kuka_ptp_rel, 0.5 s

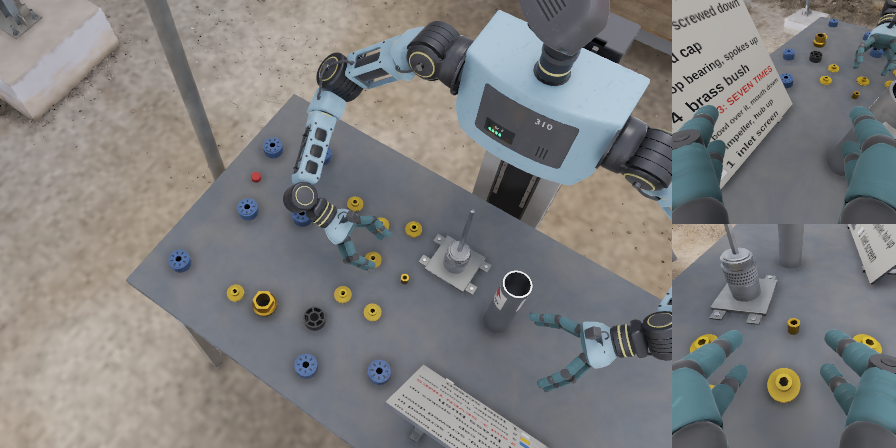R joints 7 52 -28 93 112 -74 -7, 367 -177 70, -14 85 -50, 99 16 0, 72, tips 19 -44 131, 19 44 131, -19 44 132, -19 -44 131. L joints -22 42 24 124 94 -67 40, 425 253 222, 48 -72 -50, -83 -56 0, 112, tips 19 66 131, 19 -66 131, -19 -66 131, -19 66 131. Torso joints 758. Base. Camera 923 154 1477, -35 -28 -89, -58 82 -3

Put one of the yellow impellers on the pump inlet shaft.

R: PTP_REL {A1 0.17, A2 -1.92, A3 -0.90, A4 -3.23, A5 -0.98, A6 0.00, A7 -2.62}
R: GRIP(48.9)
R: SET_thumb({thumb_x 0.0, thumb_y 13.0, thumb_z 0.1})
R: SET_index({index_x 0.0, index_y -12.6, index_z 0.0})
R: SET_middle({middle_x 0.0, middle_y -11.3, middle_z 0.0})
R: SET_ring({ring_x 0.0, ring_y 11.5, ring_z 0.0})
